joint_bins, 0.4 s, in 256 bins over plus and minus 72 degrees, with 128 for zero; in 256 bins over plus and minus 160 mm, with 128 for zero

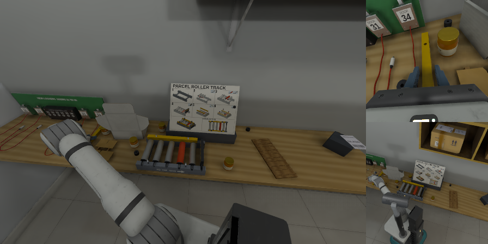R joints 16 62 69 -76 42 -57, 767 -353 29, 25 -75 -61, -97 -21 -14, 37. Torso joints 515. Base. Head -70 39. Camera -47 69 698, 26 -73 -63, -94 -34 0

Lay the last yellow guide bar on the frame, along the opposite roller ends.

129 130 125 128 127 127 86 128 128 128 128 128 128
